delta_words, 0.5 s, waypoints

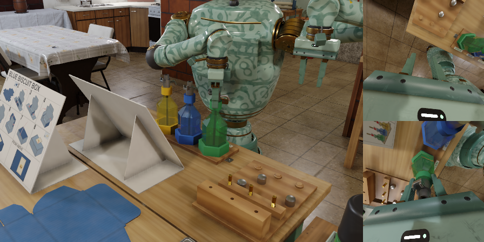R 116 392 1014, 2 100 0, 15 -1 99, 40. L 376 283 903, -1 100 -1, -85 0 53, 39. Base. Camera 590, 0 42 91, 100 -1 0

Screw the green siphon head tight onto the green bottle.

R near 1 cw 22 close 10 B500500500
